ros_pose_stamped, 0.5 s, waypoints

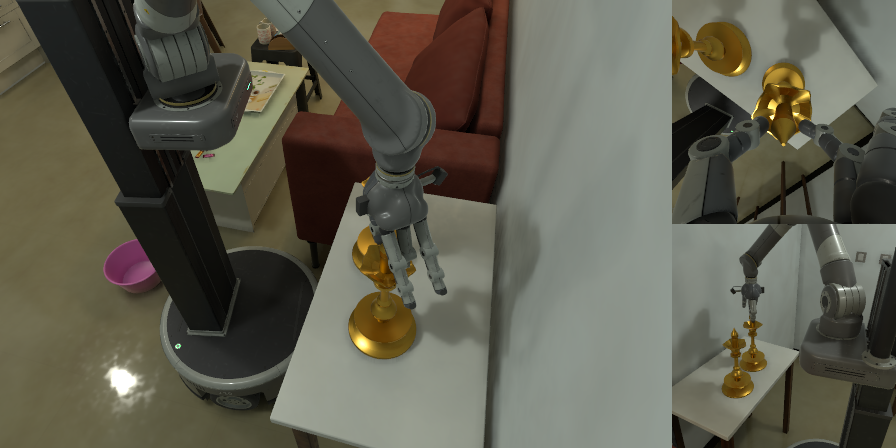R 500 -306 1023, 0 0 -100, 48 -88 0, 40, tips 0 -33 176, 30 123 158, 0 31 178, -30 125 157. Base. Camera 466 -830 1672, -8 66 -74, 100 8 -4
pose: {position: {x: 0.4997, y: -0.3062, z: 1.0233}, orientation: {x: 0.969, y: 0.249, z: -0.001, w: 0.002}}
gripper: {position: 0.0399}
thumb: {thumb_x: 0.0000, thumb_y: -0.0326, thumb_z: 0.1758}
index: {index_x: 0.0303, index_y: 0.1233, index_z: 0.1583}
middle: {middle_x: 0.0000, middle_y: 0.0305, middle_z: 0.1779}
ring: {ring_x: -0.0303, ring_y: 0.1246, ring_z: 0.1571}
base: {forward: 0.0000, left: 0.0000, turn_left: 0.000}

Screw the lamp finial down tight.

pose: {position: {x: 0.5004, y: -0.3063, z: 1.0232}, orientation: {x: 0.738, y: 0.675, z: 0.001, w: -0.001}}
gripper: {position: 0.0284}
thumb: {thumb_x: 0.0000, thumb_y: -0.0257, thumb_z: 0.1758}
index: {index_x: 0.0303, index_y: 0.1251, index_z: 0.1571}
middle: {middle_x: 0.0000, middle_y: 0.0236, middle_z: 0.1779}
ring: {ring_x: -0.0303, ring_y: 0.1246, ring_z: 0.1573}
base: {forward: 0.0001, left: 0.0000, turn_left: 0.000}
